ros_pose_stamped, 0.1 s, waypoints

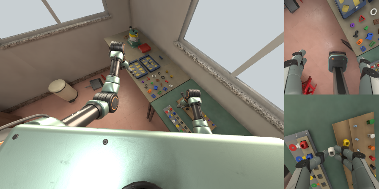R 434 -329 63, 3 -5 -100, 37 -93 6, 12, tips 0 -15 145, 12 14 147, -12 14 146. L 598 165 262, 0 0 -100, 0 -100 0, 126, tips 0 75 145, 12 -74 147, -12 -74 147. Base. Camera 119 2 852, 47 2 -88, 5 -100 0
right_pose: {position: {x: 0.4342, y: -0.3293, z: 0.0633}, orientation: {x: 0.981, y: 0.191, z: 0.009, w: 0.028}}
right_gripper: {position: 0.0117}
right_thumb: {thumb_x: 0.0000, thumb_y: -0.0150, thumb_z: 0.1451}
right_index: {index_x: 0.0115, index_y: 0.0136, index_z: 0.1468}
right_middle: {middle_x: -0.0115, middle_y: 0.0140, middle_z: 0.1463}
left_pose: {position: {x: 0.5981, y: 0.1646, z: 0.2616}, orientation: {x: -1.000, y: 0.000, z: 0.001, w: 0.000}}
left_gripper: {position: 0.1261}
left_thumb: {thumb_x: 0.0000, thumb_y: 0.0751, thumb_z: 0.1454}
left_index: {index_x: 0.0115, index_y: -0.0741, index_z: 0.1465}
left_middle: {middle_x: -0.0115, middle_y: -0.0741, middle_z: 0.1465}
base: {forward: 0.0000, left: 0.0000, turn_left: 0.000}

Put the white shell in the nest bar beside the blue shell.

right_pose: {position: {x: 0.3832, y: -0.3119, z: 0.0633}, orientation: {x: 0.964, y: 0.263, z: 0.006, w: 0.026}}
right_gripper: {position: 0.0000}
right_thumb: {thumb_x: 0.0000, thumb_y: -0.0104, thumb_z: 0.1436}
right_index: {index_x: 0.0115, index_y: 0.0090, index_z: 0.1453}
right_middle: {middle_x: -0.0115, middle_y: 0.0104, middle_z: 0.1453}
left_pose: {position: {x: 0.5985, y: 0.1646, z: 0.2614}, orientation: {x: -1.000, y: 0.000, z: 0.001, w: 0.000}}
base: {forward: -0.0001, left: -0.0003, turn_left: 0.000}
